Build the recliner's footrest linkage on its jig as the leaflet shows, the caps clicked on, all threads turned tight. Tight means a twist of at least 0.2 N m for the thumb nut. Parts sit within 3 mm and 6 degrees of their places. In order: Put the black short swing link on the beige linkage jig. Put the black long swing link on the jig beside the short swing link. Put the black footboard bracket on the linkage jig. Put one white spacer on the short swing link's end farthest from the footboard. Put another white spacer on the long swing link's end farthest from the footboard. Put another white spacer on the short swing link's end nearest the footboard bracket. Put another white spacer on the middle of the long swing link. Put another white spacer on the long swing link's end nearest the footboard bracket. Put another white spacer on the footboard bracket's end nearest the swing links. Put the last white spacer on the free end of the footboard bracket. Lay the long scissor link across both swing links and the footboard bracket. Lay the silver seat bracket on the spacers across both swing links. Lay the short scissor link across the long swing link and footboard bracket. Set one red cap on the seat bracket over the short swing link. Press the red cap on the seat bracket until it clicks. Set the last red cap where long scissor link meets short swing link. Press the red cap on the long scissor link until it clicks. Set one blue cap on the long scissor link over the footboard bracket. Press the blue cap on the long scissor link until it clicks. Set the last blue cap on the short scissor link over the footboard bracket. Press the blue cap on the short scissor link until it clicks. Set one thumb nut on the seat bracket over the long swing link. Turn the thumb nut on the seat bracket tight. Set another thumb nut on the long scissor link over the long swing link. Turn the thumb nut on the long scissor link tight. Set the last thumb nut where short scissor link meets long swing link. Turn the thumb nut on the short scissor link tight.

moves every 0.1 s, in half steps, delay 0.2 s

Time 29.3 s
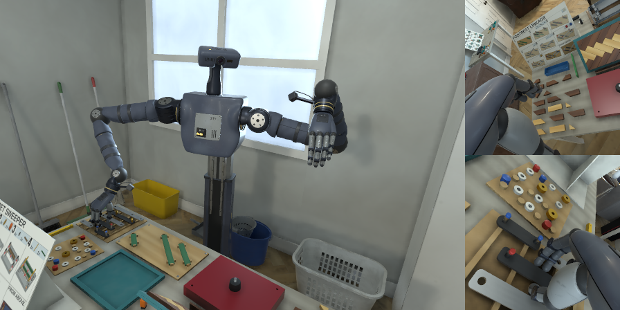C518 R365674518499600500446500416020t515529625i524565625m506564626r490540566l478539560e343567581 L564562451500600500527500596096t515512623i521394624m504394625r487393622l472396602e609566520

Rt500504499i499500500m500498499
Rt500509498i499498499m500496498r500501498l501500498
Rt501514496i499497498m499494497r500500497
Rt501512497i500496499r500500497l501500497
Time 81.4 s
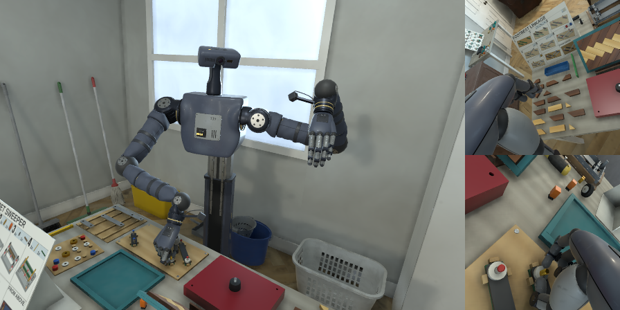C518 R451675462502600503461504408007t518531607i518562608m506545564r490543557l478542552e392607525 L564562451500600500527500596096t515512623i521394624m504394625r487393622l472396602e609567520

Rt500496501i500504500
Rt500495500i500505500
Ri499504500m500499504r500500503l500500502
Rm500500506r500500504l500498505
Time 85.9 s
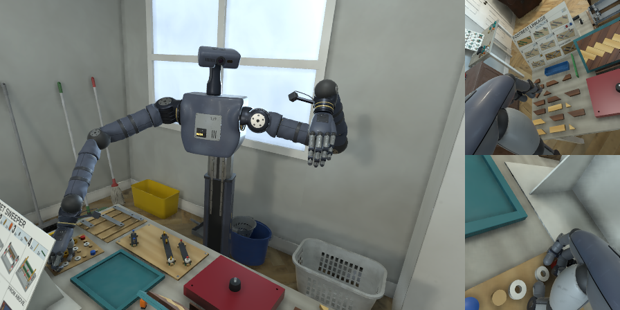C518 R358679454500600500494500400010t518529606i518564607m506544574r490540566l479539560e356584543 L564562451500600500527500596096t515512623i521394624m504394625r487393622l472396602e609567520

Rt500502500i500496501
Rt500499499i500499499
Rt500501499i500498499m500500497r500500497l500500498
hold
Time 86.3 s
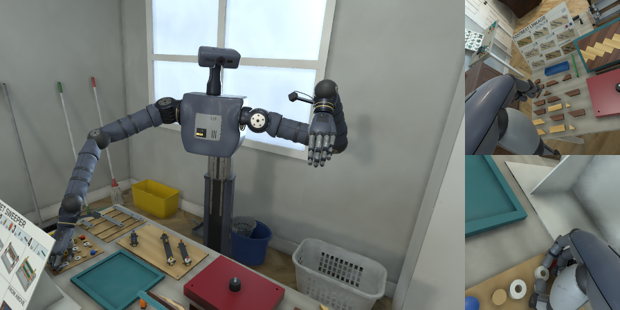C518 R358679454500600500494500400008t518530607i518562608m506544574r490540566l479539560e356584543 L564562451500600500527500596096t515512623i521394624m504394625r487393622l472396602e609567520

Rt500504499i500497499m500500497r500500497l501500497
Ri500496499m500500497r500500497
Rm500500497l501500498
Ri501496499m500500497r500500497l500500498
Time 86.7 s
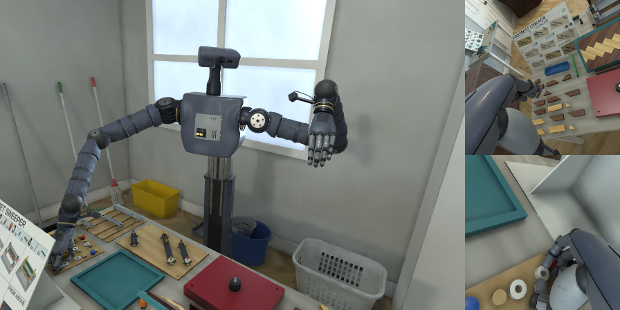C518 R358679454500600500494500400007t517531606i518562607m507544571r490540563l479539557e356584543 L564562451500600500527500596096t515512623i521394624m504394625r487393622l472396602e609567520

Rm500500497l500500498
R500500500m500500497r499501498l500500498
R500494500
R500484500
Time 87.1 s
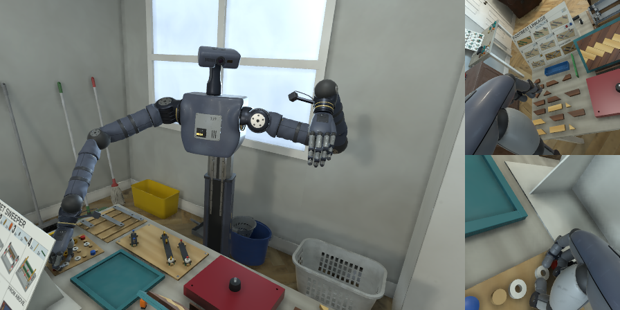C518 R357679454500600500494500400007t517531606i518562607m507544567r491540560l479539554e356584543 L564562451500600500527500596096t515512623i521394624m504394625r487393622l472396602e609567520

R498474498m500501499r500501499l500501499
R502466500
R520458506
R542456514
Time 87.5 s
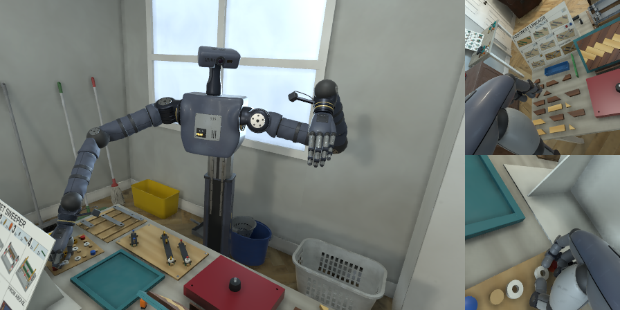C518 R358674454500600500494500400007t517531606i518562607m507545565r490541558l478540553e354581544 L564562451500600500527500596096t515512623i521394624m504394625r487393622l472396602e609567520

R570468525
R592482531
R602492535e500514514
R604498535
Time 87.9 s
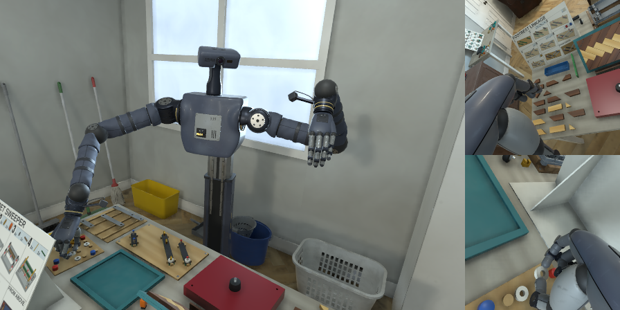C518 R369668458500600500494500400007t517531606i518562607m507545564r490542558l478540553e351580551 L564562451500600500527500596096t515512623i521394624m504394625r487393622l472396602e609567520

R606500535
R606500535
R606500537
R606502537e522532484
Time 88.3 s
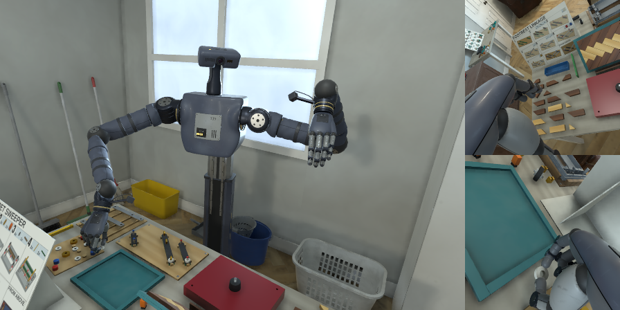C518 R395667467500600500494500400007t517531606i518562607m507545564r490542558l478540553e353586552 L564562451500600500527500596096t515512623i521394624m504394625r487393622l472396602e609567520

R606502535e526532476
R604502535e532536476
R606502537e538542474
R606502537e544544470
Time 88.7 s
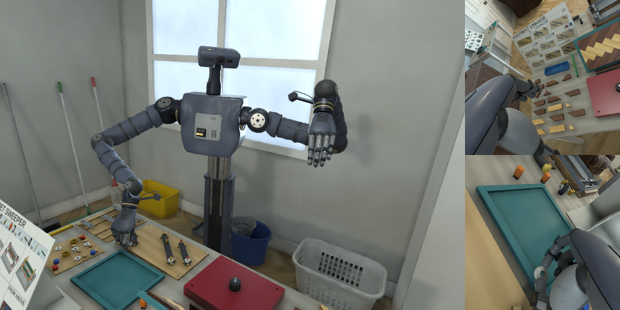C518 R415667474500600500494500400007t517531606i518562607m507545564r490542558l478540553e359593548 L564562451500600500527500596096t515512623i521394624m504394625r487393622l472396602e609567520

R606500537e550546470
R604500535e558546470
R598502533e560544472
R586504531e558538476
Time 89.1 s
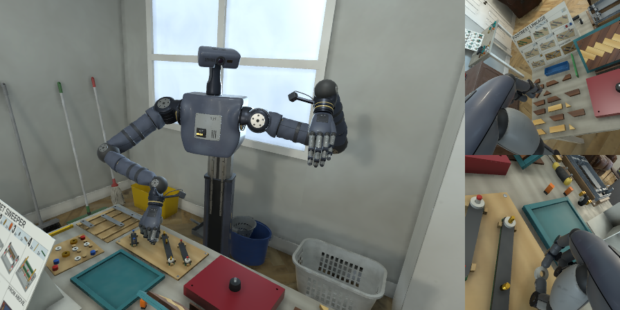C518 R441667483500600500494500400007t517531606i518562607m507545564r490542558l478540553e370603542 L564562451500600500527500596096t515512623i521394624m504394625r487393622l472396602e609567520

R562510522
R536514512
R516510506
hold
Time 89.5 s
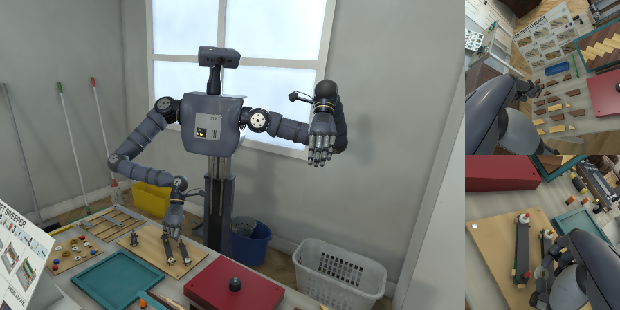C518 R455669488500600500494500400007t517531606i518562607m507545564r490542558l478540553e380610538 L565562451500600500527500596096t515512623i521394624m504394625r487393622l472396602e609567520

hold
hold
R500502500502500500500
R500504498
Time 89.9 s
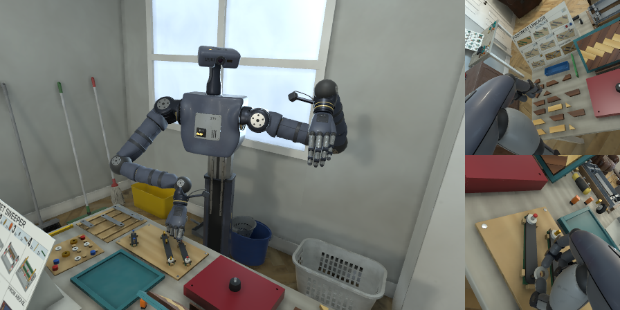C518 R456670488500600500494500400007t517531606i518562607m507545564r490542558l478540553e380611538 L564562451500600500527500596096t515512623i521394624m504394625r487393622l472396602e609567520

R500506498
R500506500
R500508500
R500512500
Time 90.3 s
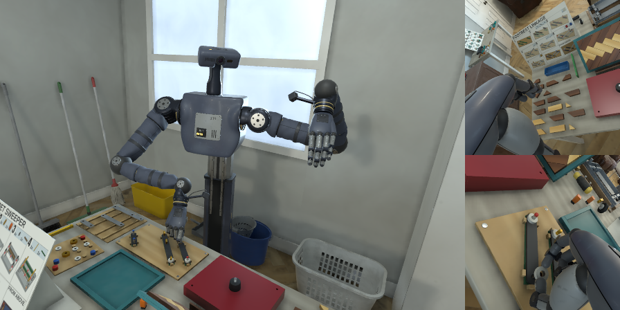C518 R456671488500600501494501400007t517531606i518562607m507545564r490542558l478540553e381611538 L564562451500600500527500596096t515512623i521394624m504394625r487393622l472396602e609567520

R500514500t501502499r500501499l500501499
R500514500
R500514500
R498512500
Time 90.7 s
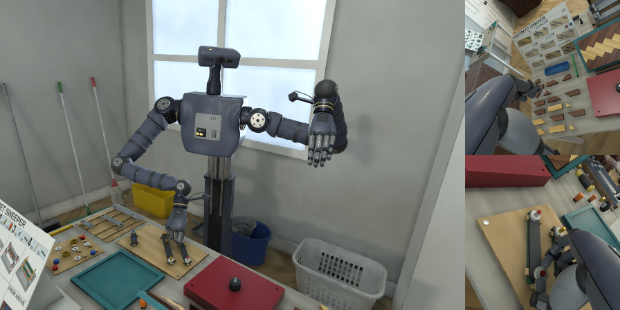C518 R456674488500600501494501400007t518531607i518561607m507545564r490542557l478541552e381612539 L564562451500600500527500596096t515512623i521394624m504394625r487393622l472396602e609567520

hold
R500502502
hold
hold
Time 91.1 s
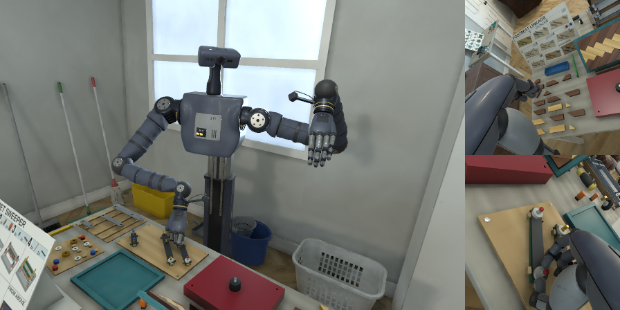C518 R456675488500600501494501400007t518531607i518561607m507545564r490542557l478541552e382612539 L564562451500600500527500596096t515512623i521394624m504394625r487393622l472396602e609567520

hold
hold
hold
hold
Rt500501499i500498499
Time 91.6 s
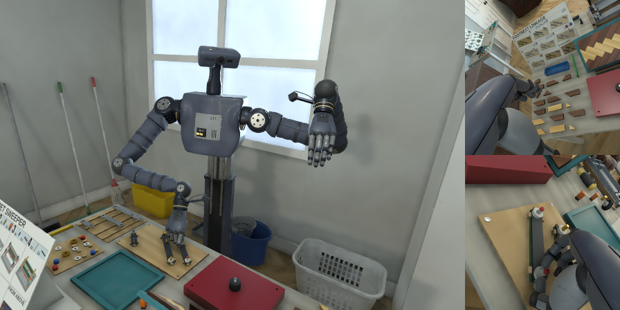C518 R456675488500600501494501400007t518531606i518562608m507545564r490542557l478541552e382612540 L564562451500600500527500596096t515512623i521394624m504394625r487393622l472396602e609567520

Rt500501500i500499500
Rt500498500i500501500
Rt500497501i500503500
Rt500495501i500504500
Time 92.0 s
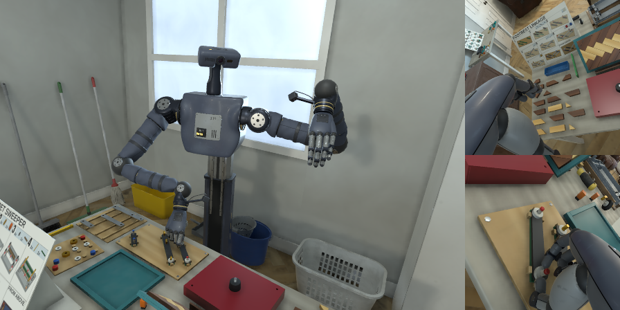C518 R456675488500600501494501400007t518531606i518562608m507545564r490542557l478541552e382612540 L564562451500600500527500596096t515512623i521394624m504394625r487393622l472396602e609567520

Rt499496500i499505500m500499502r500499502l500499501
Rm500499505r500499505l500500503
Rm500500506r500499504l500500503
R500492500m500500506l500499503
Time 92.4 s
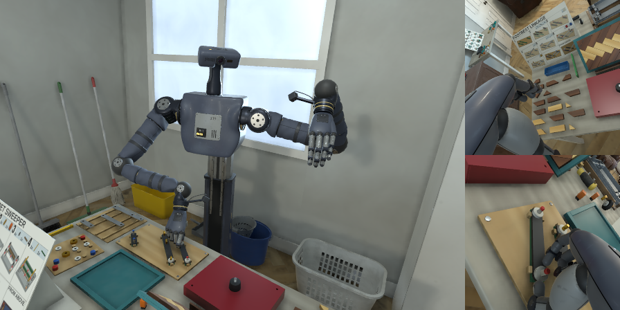C518 R456675488500600501494501400015t517526607i517568608m507544568r490541561l478541554e382612540 L564562451500600500527500596096t515512623i521394624m504394625r487393622l472396602e609567520

R500480500m500500505r500500502l500500503
R494468498l500500502e488486490
R484464498r500500502l500500502e480480492
R464470496500502500500r500500502e468476504
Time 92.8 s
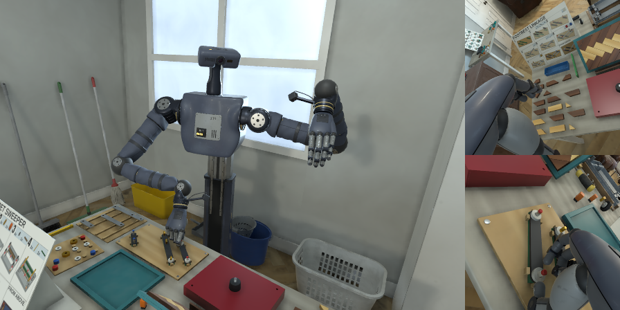C518 R455670488500600500494500400015t517526607i517568608m507544574r490541563l478541557e380611539 L564562451500600500527500596096t515512623i521394624m504394625r487393622l472396602e609567520

R434482492
R412492491500504500500r500499502l501499502
R400496491500506500500
R396498489l501499501e436454542
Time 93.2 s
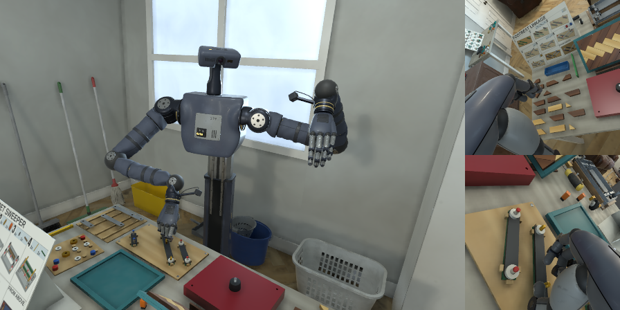C518 R442667486500600501492501400015t517526607i517568608m507544574r490541565l478540559e371605543 L564562451500600500527500596096t515512623i521394624m504394625r487393622l472396602e609567520

R394498487500504498500e440448542
R394500489500506500500e448452546
R394500489500506500500e456454544
R394500489500504500500
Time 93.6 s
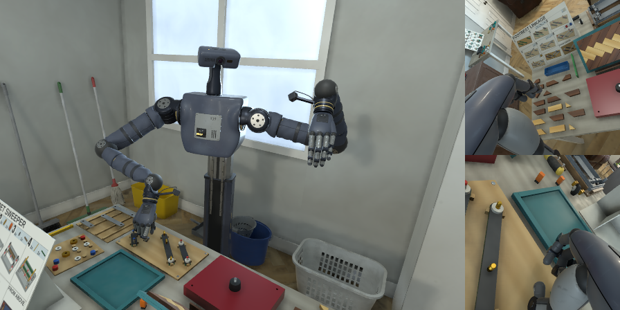C518 R419667484500600501488501401015t517526607i517568608m507544574r490540566l479539560e358594552 L564562451500600500527500596096t515512623i521394624m504394625r487393622l472396602e609567520

R392500489500504500500
R394498489500506500500
R394498489
R394500489500504500500
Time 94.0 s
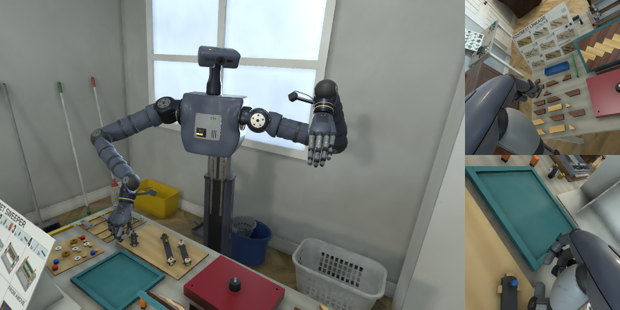C518 R393666481500600501484501401015t517526607i517568608m507544574r490540566l479539560e350586561 L564562451500600500527500596096t515512623i521394624m504394625r487393622l472396602e609567520

R394500489500506500500e484466520
R396498489498506500500e486466514
R394498489498504500500
R394500489500504500500
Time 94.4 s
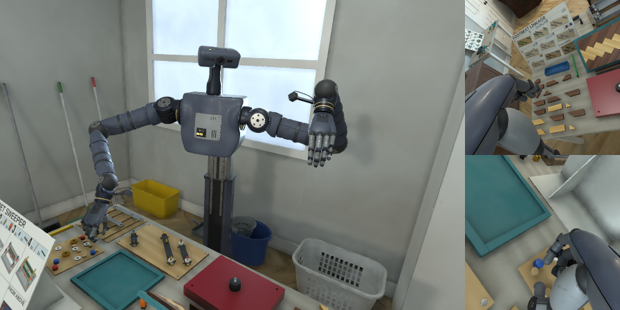C518 R373666479500600500481500402015t517526607i517568608m507544574r490540566l479539560e346578566 L564562451500600500527500596096t515512623i521394624m504394625r487393622l472396602e609567520

R394500489500506500500
R400502489
R410508491500504502500
R428516491
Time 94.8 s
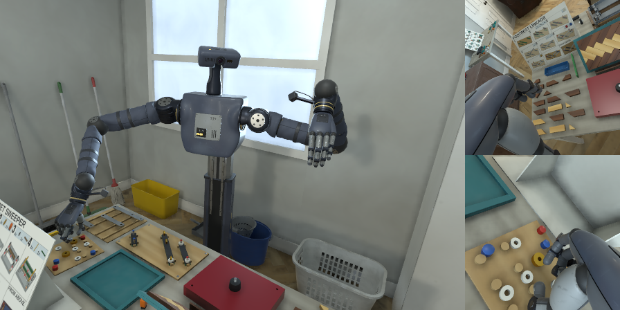C518 R347667476501600500478500402015t517526607i517568608m507544574r490540566l479539560e345574567 L564562451500600500527500596096t515512623i521394624m504394625r487393622l472396602e609567520

R456522496500502500500
R478518498
R492510500
hold
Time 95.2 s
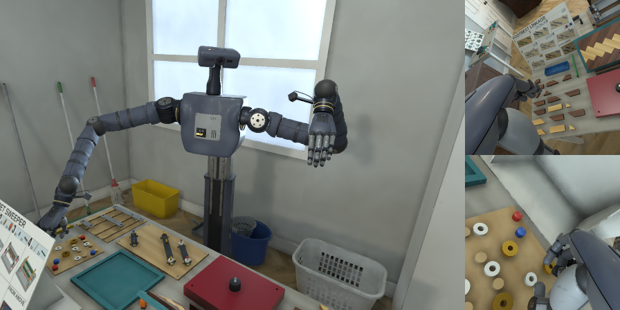C518 R339671475500600500477500403015t517526607i517568608m507544574r490540566l479539560e346575563 L564562451500600500527500596096t515512623i521394624m504394625r487393622l472396602e609567520

hold
R502510500
R502522502
R500530502
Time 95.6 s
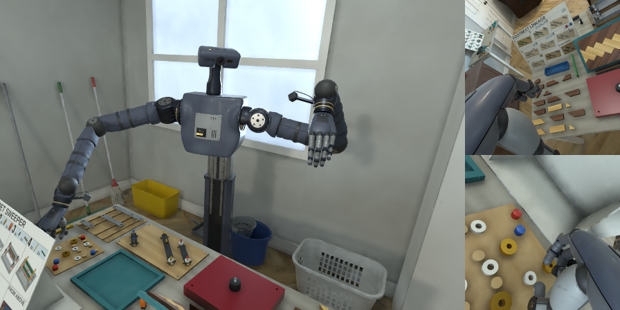C518 R339672475500600500476500403015t517526607i517568608m507544574r490540566l479539560e346575563 L564562451500600500527500596096t515512623i521394624m504394625r487393622l472396602e609567520

R500534500500500502500
R500528500
R500518500
R500508500
